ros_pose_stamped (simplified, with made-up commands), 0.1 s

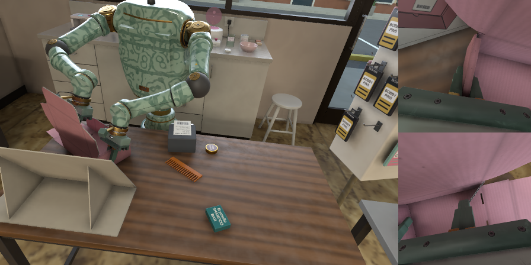R 546 -56 87, 37 -9 -92, -23 -97 1, 0. L 570 129 26, 43 -8 -90, -20 -98 -1, 9. Base. Camera 1089 694 686, -76 -30 -57, -42 90 8
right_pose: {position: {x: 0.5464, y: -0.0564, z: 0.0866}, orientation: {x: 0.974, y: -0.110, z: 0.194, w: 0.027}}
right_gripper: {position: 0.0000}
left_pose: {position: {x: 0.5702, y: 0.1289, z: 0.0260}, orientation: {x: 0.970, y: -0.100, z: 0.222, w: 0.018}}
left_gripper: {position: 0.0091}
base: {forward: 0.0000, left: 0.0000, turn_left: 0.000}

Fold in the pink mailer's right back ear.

right_pose: {position: {x: 0.5020, y: -0.0659, z: 0.1085}, orientation: {x: 0.981, y: -0.115, z: 0.155, w: 0.023}}
right_gripper: {position: 0.0002}
left_pose: {position: {x: 0.5717, y: 0.1289, z: 0.0197}, orientation: {x: 0.964, y: -0.104, z: 0.243, w: 0.015}}
left_gripper: {position: 0.0000}
